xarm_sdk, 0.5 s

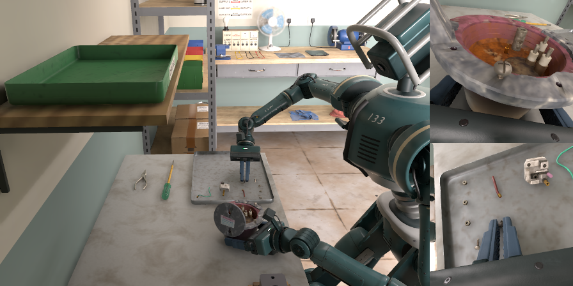R 399 -301 23, 10 71 -70, 99 -14 0, 7. L 451 27 22, 70 -65 -29, -68 -74 1, 97. Base. Camera 568 956 703, -4 -92 -39, -100 5 -1
right.set_servo_cartesian([398.9, -300.9, 23.1, 179.8, -45.6, 82.2])
right.set_gripper_position(56)
left.set_servo_cartesian([450.6, 26.7, 21.6, 178.0, -73.2, -40.7])
left.set_gripper_position(749)
base.move(0.0, 0.0, 0.0)

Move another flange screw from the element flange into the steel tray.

right.set_servo_cartesian([398.9, -301.0, 23.0, 179.7, -46.1, 82.2])
right.set_gripper_position(172)
left.set_servo_cartesian([450.5, 26.6, 22.3, 177.9, -73.4, -40.6])
left.set_gripper_position(675)
